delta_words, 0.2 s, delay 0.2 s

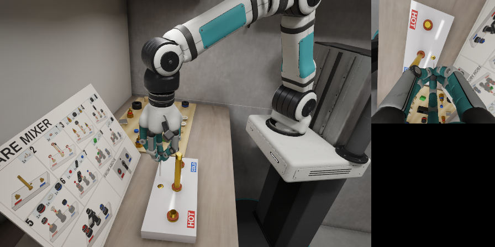R -42 351 463, 0 100 1, -76 0 65, 11, tips 0 -12 146, 12 -3 146, 8 11 146, -9 12 146, -13 -4 146. Base. Camera 501, 3 48 88, 100 -7 0

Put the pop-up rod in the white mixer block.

R left 1 down 28 away 1 tipaway 0 close 11t500510495i486504492m491487491r510488491l513505492 B500500500
